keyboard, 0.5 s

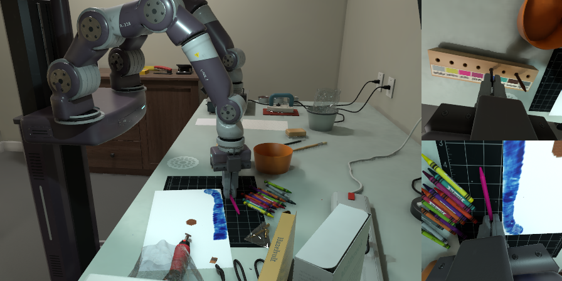R 46 428 787, 0 100 0, -98 0 -19, 7. L 67 345 1074, 0 100 0, -13 0 -99, 8. Base. Camera 442, 0 34 94, 100 1 0

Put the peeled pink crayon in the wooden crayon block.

R> x1 L> r3 z8
